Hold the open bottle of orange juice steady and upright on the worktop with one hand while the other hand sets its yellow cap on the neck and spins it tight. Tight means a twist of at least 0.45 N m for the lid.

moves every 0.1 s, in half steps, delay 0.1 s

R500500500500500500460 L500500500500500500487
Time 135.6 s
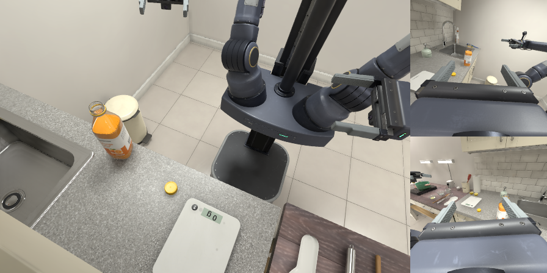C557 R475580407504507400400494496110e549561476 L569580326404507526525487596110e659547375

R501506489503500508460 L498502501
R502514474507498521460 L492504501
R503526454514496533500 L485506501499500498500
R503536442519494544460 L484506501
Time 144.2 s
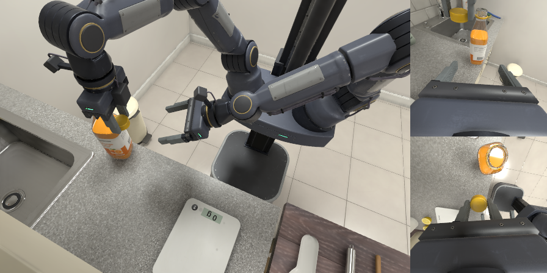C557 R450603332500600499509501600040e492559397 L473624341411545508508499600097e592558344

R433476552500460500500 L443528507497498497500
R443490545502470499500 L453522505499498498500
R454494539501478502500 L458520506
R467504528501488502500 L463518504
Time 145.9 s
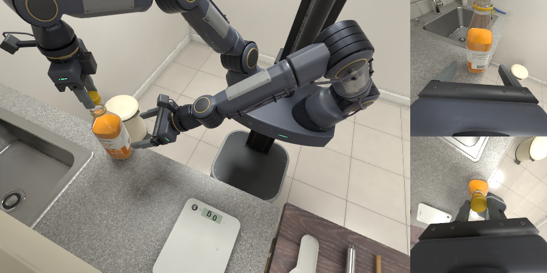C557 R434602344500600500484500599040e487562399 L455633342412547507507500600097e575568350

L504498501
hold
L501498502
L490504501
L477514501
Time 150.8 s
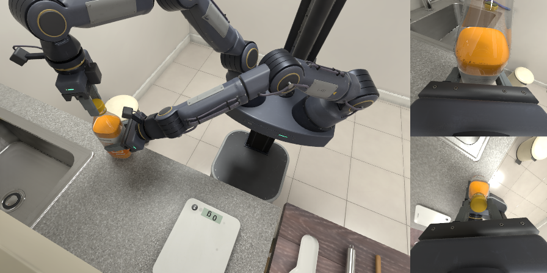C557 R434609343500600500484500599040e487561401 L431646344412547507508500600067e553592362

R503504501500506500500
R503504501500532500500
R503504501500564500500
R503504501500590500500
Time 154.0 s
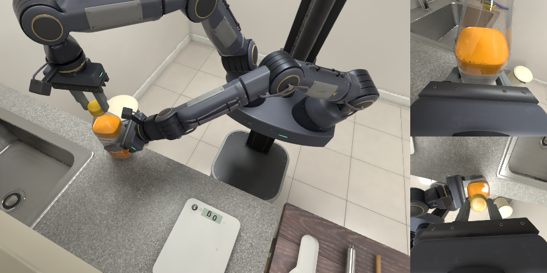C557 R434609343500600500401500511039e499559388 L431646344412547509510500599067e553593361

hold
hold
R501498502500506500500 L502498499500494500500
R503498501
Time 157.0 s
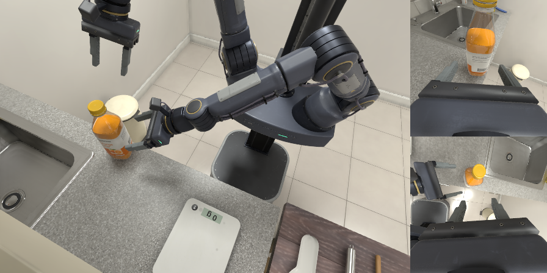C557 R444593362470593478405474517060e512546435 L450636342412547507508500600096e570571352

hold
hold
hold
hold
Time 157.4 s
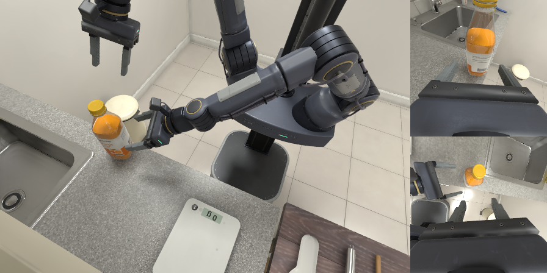C557 R444593362470593478405474517060e512546435 L450636342412547507508500600096e570571352

done
